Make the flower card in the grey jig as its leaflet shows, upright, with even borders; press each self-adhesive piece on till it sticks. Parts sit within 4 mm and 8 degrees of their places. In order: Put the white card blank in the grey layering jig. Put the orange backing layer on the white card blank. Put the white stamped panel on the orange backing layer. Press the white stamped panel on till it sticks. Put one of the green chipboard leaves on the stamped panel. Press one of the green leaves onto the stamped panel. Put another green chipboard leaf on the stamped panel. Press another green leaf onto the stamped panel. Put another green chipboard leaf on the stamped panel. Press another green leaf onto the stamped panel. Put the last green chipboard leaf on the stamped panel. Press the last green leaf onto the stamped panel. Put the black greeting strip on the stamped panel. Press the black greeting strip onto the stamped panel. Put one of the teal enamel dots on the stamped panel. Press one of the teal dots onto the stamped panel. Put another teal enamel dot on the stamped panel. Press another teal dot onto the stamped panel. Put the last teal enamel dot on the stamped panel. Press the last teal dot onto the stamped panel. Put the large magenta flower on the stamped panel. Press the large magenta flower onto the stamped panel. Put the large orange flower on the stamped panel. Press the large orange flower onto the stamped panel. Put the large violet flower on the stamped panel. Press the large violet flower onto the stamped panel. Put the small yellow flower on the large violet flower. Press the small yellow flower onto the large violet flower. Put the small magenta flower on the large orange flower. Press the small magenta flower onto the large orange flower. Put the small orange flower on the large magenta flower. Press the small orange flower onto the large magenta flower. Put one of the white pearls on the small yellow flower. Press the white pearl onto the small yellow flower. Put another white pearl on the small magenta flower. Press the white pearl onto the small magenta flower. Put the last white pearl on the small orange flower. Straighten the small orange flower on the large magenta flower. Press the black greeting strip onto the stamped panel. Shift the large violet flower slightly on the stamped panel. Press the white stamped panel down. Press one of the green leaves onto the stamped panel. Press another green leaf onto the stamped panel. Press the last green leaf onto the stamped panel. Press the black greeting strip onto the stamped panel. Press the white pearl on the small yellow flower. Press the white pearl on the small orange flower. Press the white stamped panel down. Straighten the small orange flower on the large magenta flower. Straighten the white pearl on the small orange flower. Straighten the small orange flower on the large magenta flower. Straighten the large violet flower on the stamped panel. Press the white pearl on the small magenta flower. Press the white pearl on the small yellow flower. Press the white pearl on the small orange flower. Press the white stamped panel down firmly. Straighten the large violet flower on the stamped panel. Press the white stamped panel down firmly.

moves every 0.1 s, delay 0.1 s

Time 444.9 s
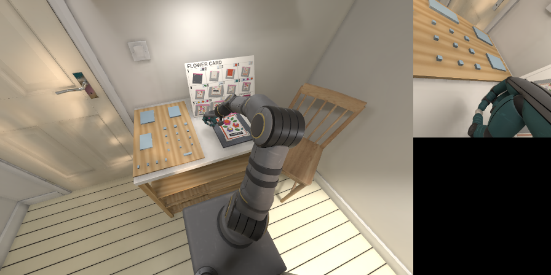C550 R506633388496600502417496555002t515527590i516546591m506537554e539554305 E482550

R554501525500484500500
R546501521500488500500
R536501516500492500500
R523504510
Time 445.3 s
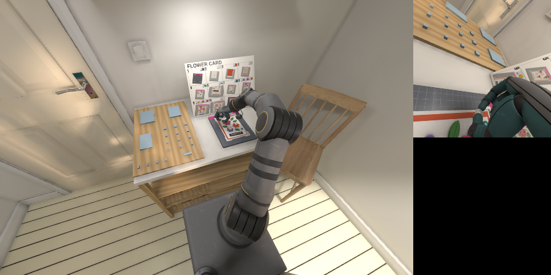C550 R524634393496600501408495540002t515527590i516546591m506537554e548562311 E482550

R513507506
R506507503
hold
hold
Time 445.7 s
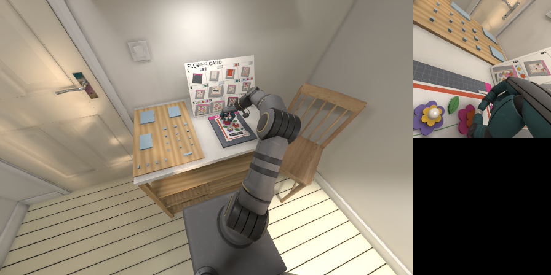C550 R530636396496600501407495537002t515527590i516546591m506537554e550566314 E482550

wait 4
R499500500
hold
hold
R501502501t501505498i500497499
R502504501
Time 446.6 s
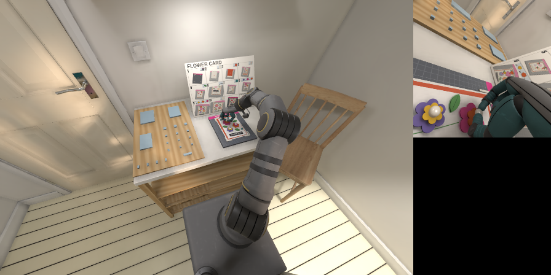C550 R530636396496600501407496537002t515527590i516546591m506537554e550566315 E482550

R502505502
R501505501t500503499i500497499
R501504501t500501499i500499499
Rt500499500i500500499
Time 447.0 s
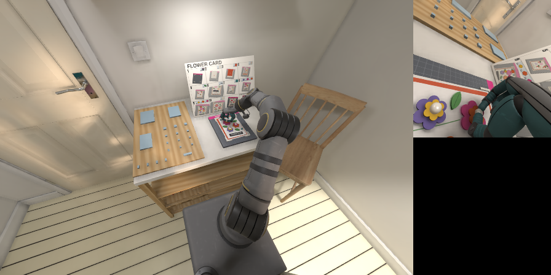C550 R531638396496600501407496537001t515528590i515546592m506537554e551567315 E482550

Rt500498500i500501500
R500501500t500498500i500502500
Rt500497500i500503500
Rt500494500i499508500m500500501
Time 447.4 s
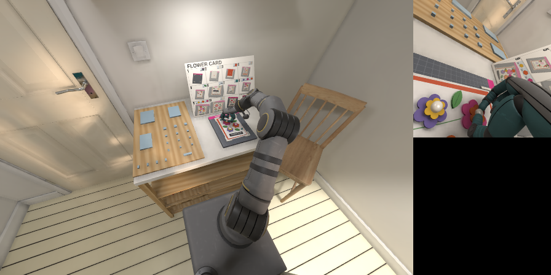C550 R531638396496600501407496537004t515526590i516547592m506537554e551567315 E482550

Rt499493501i498511500m500499504
Rt499493501i498511500m500499506
Ri499506500m500500505
R500499500i500499500m500501504
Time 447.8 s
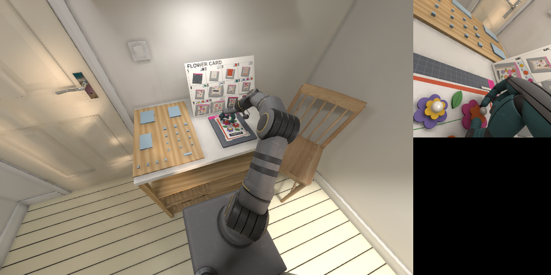C550 R531638396496600501407496537014t514520590i514557591m506536557e551567315 E482550

R500494500m500501503
R500489500
R500489500t500502500
R500492501t500505500
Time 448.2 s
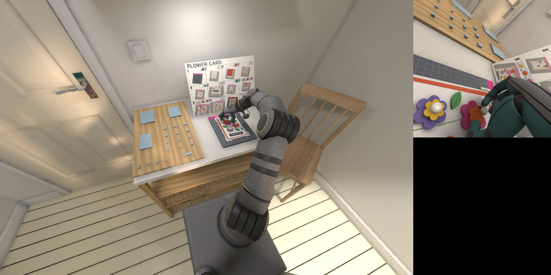C550 R531637396496600501407496537017t514517591i514557591m506537562e551567315 E482550

hold
hold
hold
hold
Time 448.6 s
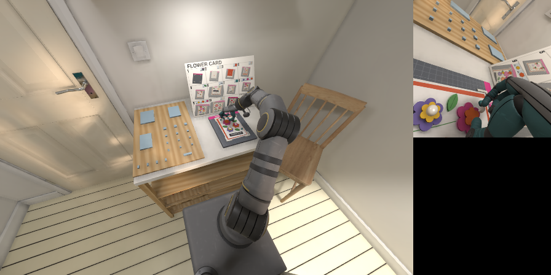C550 R531635396496600501407496537012t514522591i514556591m506537562e550567315 E482550

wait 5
R500498500
R500496500
R500494500
R500494500
hold
